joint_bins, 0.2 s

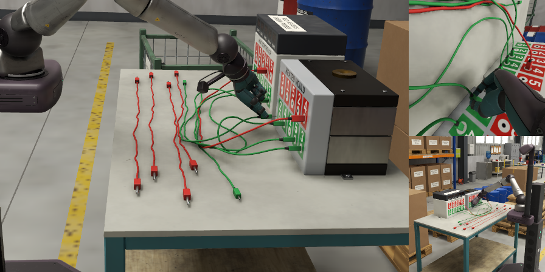R joints 42 60 47 80 -14 24 -123, 713 -78 56, 68 -25 -69, 0 94 -34, 1, tips 15 36 124, 16 58 125, 7 45 62, -10 43 56, -22 42 51. Torso joints 680. Base. Camera 357 -1601 574, 12 93 -36, 99 -11 5

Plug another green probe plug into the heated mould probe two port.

125 127 125 125 129 132 131 1 128 128 128 128 128 128 128 128 128 128 128 128 128 128 128 128 128 128 128
